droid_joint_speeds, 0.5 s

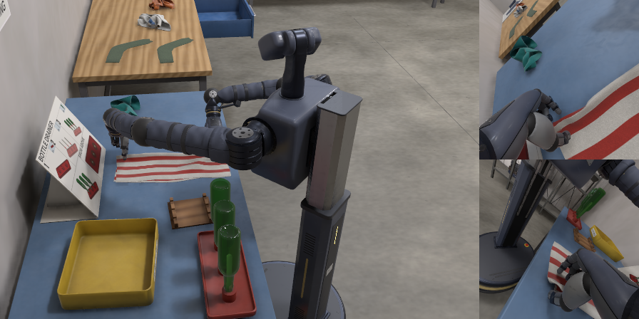R joints 59 38 -73 88 -67 84 91, 425 -107 24, -12 13 -99, -66 73 17, 22, tips 15 21 124, 15 73 126, 6 44 74, -10 40 66, -21 39 59. L joints 86 17 -114 42 122 -47 -33, 704 144 24, -12 13 -98, -66 73 18, 22, tips 15 -21 125, 15 -73 126, 6 -43 74, -10 -41 64, -22 -39 60. Torso joints 661. Base. Camera -601 1189 1163, 47 -66 -58, -81 -59 2

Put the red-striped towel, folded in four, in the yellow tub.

[0.08, 0.22, 0.18, 0.18, 0.21, 0.00, 0.13, 0.67, -0.001, -0.013, -0.002, 0.000, 0.013, 0.000, 0.000, 0.000, 0.000, 0.000, 0.000, 0.000, 0.000, 0.000, 0.000, 0.19, 0.07, 0.02, 0.16, 0.13, -0.23, -0.20, 0.67, 0.000, 0.013, -0.001, 0.001, -0.013, 0.000, 0.000, 0.000, 0.000, 0.000, 0.000, 0.003, 0.000, 0.000, 0.000, -0.003, 0.000, 0.000, 0.000]
